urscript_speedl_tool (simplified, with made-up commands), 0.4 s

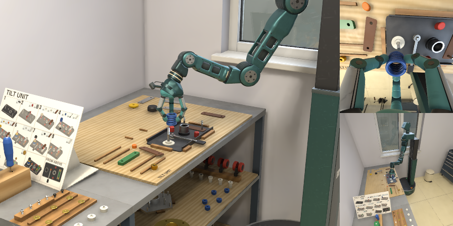R 8 709 2009, -1 100 0, 85 0 52, 38, tips 0 -28 152, 23 13 152, -23 13 152. Base. Camera 1629, 0 33 95, 100 0 0

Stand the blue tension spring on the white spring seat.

speedl(in_tool([0.032, -0.004, 0.022, 0.00, 0.00, 0.00]), a=5)
rq_move(215)
set_thumb([0.000, 0.000, 0.000])
set_index([0.000, 0.000, 0.000])
set_middle([0.000, 0.000, 0.000])
set_base([0.000, 0.000, 0.000])
